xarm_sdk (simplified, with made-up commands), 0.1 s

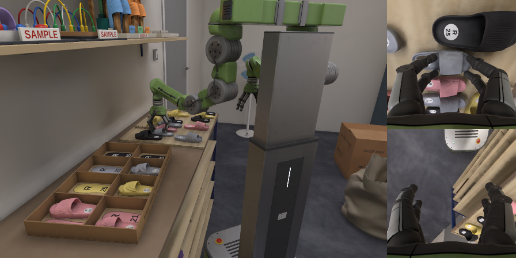R 356 -156 163, 0 0 -100, 0 100 0, 126, tips 18 -74 147, 18 74 147, -18 74 147, -18 -74 147. L 492 375 45, 0 0 -100, 52 85 0, 55, tips 19 36 146, 18 -35 146, -18 -36 146, -18 35 146. Base. Camera -858 725 575, 86 -36 -36, -38 -92 1
right.set_servo_cartesian([355.9, -155.6, 162.8, -180.0, -0.1, 180.0])
right.set_gripper_position(850)
right.move_thumb(18.4, -73.8, 146.7)
right.move_index(18.4, 73.7, 146.7)
right.move_middle(-18.4, 73.7, 146.7)
right.move_ring(-18.4, -73.7, 146.7)
left.set_servo_cartesian([491.9, 374.5, 44.9, -179.8, -0.1, 148.5])
left.set_gripper_position(371)
left.move_thumb(18.5, 35.6, 146.1)
left.move_index(18.4, -35.3, 146.5)
left.move_middle(-18.4, -35.6, 146.3)
left.move_ring(-18.4, 35.0, 146.1)
base.move(0.0, 0.0, 0.0)

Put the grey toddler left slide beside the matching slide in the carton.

right.set_servo_cartesian([355.7, -155.6, 162.8, -179.9, -0.1, 180.0])
left.set_servo_cartesian([492.1, 375.5, 40.1, -180.0, 0.0, 148.4])
left.set_gripper_position(375)
left.move_thumb(18.5, 35.9, 146.1)
left.move_index(18.4, -35.9, 146.5)
left.move_middle(-18.4, -36.0, 146.3)
left.move_ring(-18.4, 35.4, 146.2)
base.move(0.1, -0.1, 0.0)
